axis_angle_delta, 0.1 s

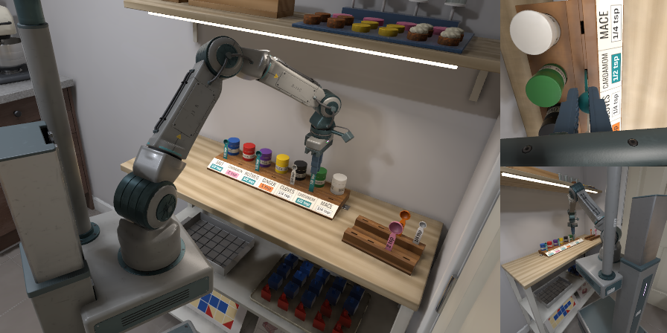R 622 23 960, 1 -1 -100, -92 -40 -1, 11. Base. Camera -134 -684 1544, 50 71 -50, 84 -55 6

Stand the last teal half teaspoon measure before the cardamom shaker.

position: -0.1 0.0 -0.6; gripper: 0.0
base: 0.0 0.0 0.0
